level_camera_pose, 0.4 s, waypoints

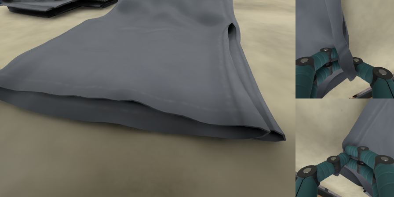R 171 -49 400, -10 99 12, -79 0 -61, 0, tips 0 -2 141, 12 9 145, -12 8 145. L 42 -44 431, 13 99 7, -44 -1 90, 0, tips 0 2 141, 12 -9 145, -12 -8 145. Base. Head 12 52. Camera 89, 0 79 62, 100 0 0
R543488350490599512421500439000t500500500i500500500m500500500 L510489358513599507456499590000t500500500i500500500m500500500 B500500500 E500500

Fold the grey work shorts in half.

R543480348492599515439507421000t500517488i500480489m500481491 L509481356513599510480493598000t500482489i500520490m500519491
